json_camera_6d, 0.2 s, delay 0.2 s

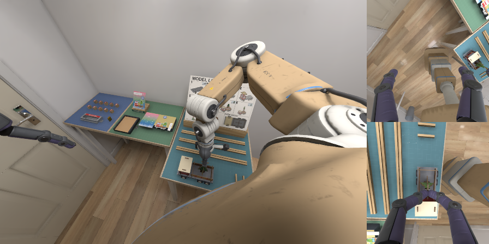R 103 180 566, 13 71 70, -23 70 -67, 0, tips 0 -7 145, 0 7 146. L -344 87 274, 0 67 74, 81 -44 39, 126, tips 0 75 146, 0 -74 147. Base. Head -36 48. Camera 1568, 0 -67 -75
{"right": {"position": [0.103, 0.180, 0.566], "rotation": [0.964, 0.076, -0.254, -0.232, 0.704, -0.671], "gripper": 0.000, "thumb": [0.000, -0.007, 0.145], "index": [0.000, 0.007, 0.146]}, "left": {"position": [-0.344, 0.087, 0.274], "rotation": [-0.587, -0.603, 0.540, 0.810, -0.436, 0.393], "gripper": 0.126, "thumb": [0.000, 0.075, 0.146], "index": [0.000, -0.074, 0.147]}, "base": [0.000, 0.000, 0.000], "head": [-0.627, 0.838]}

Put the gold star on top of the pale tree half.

{"right": {"position": [0.103, 0.187, 0.574], "rotation": [0.962, 0.080, -0.260, -0.241, 0.698, -0.674], "gripper": 0.000, "thumb": [0.000, 0.003, 0.140], "index": [0.000, -0.011, 0.137]}, "left": {"position": [-0.343, 0.087, 0.274], "rotation": [-0.587, -0.604, 0.540, 0.810, -0.436, 0.392], "gripper": 0.126, "thumb": [0.000, 0.075, 0.146], "index": [0.000, -0.074, 0.147]}, "base": [0.000, 0.000, 0.000], "head": [-0.626, 0.838]}
